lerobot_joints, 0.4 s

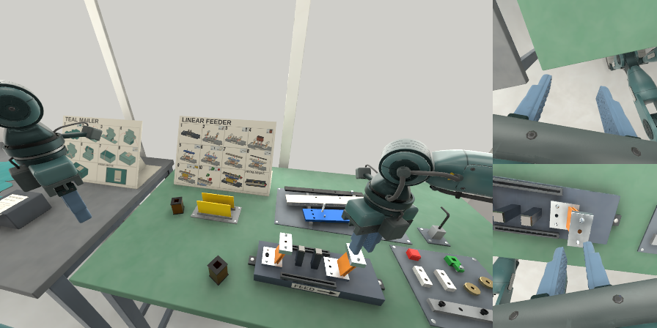R joints 105 46 -104 113 -80 84 43, 414 -174 153, -1 0 -100, 37 -93 -1, 23. L joints 120 89 -98 118 100 -108 5, 327 413 235, 1 0 -100, -43 -90 0, 58. Torso joints 380. Base. Head 11 31. Camera 117 18 511, 84 17 -52, 20 -98 0
{"right_j1.pos": 105.3, "right_j2.pos": 45.7, "right_j3.pos": -103.8, "right_j4.pos": 112.6, "right_j5.pos": -80.4, "right_j6.pos": 83.5, "right_j7.pos": 43.4, "right_grip.pos": 20, "left_j1.pos": 119.6, "left_j2.pos": 89.4, "left_j3.pos": -98.4, "left_j4.pos": 118.0, "left_j5.pos": 100.4, "left_j6.pos": -108.3, "left_j7.pos": 4.9, "left_grip.pos": 52, "t1.pos": 380.4, "forward.pos": 0.0, "left.pos": 0.0, "turn_left.pos": 0.0, "pan.pos": 11.4, "tilt.pos": 31.2}

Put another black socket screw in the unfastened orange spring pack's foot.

{"right_j1.pos": 103.0, "right_j2.pos": 62.2, "right_j3.pos": -105.0, "right_j4.pos": 114.7, "right_j5.pos": -85.3, "right_j6.pos": 84.6, "right_j7.pos": 10.8, "right_grip.pos": 20, "left_j1.pos": 119.6, "left_j2.pos": 89.4, "left_j3.pos": -98.4, "left_j4.pos": 118.0, "left_j5.pos": 100.3, "left_j6.pos": -108.3, "left_j7.pos": 4.9, "left_grip.pos": 52, "t1.pos": 380.5, "forward.pos": 0.1, "left.pos": 0.0, "turn_left.pos": 0.0, "pan.pos": 11.4, "tilt.pos": 31.2}
